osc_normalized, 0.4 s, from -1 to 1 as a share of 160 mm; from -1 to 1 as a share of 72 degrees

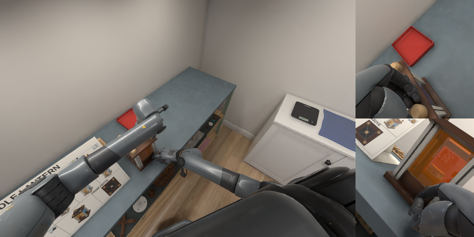R 486 -73 4, 22 25 -94, 64 69 34, 0, tips 35 77 94, 30 110 120, 6 40 65, -13 37 60. L 549 -43 202, -28 -13 -95, -86 -41 31, 31, tips 17 -23 123, 26 -71 124, 6 -71 125, -13 -40 66. Base. Camera 121 -27 800, 61 -23 -76, -35 -94 0

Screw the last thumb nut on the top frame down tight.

[0.000, 0.000, 0.000, 0.000, 0.000, 0.000, 1.00, 0.000, 0.000, 0.000, 0.000, 0.006, 0.000, 0.000, 0.000, 0.000, 0.000, 0.000, 0.000, -0.002, 0.001, -0.003, 0.007, 0.002, -0.050, 0.67, 0.000, -0.052, 0.000, 0.000, 0.066, 0.001, 0.000, 0.049, 0.000, 0.000, 0.000, 0.000, 0.000, 0.000, 0.000]
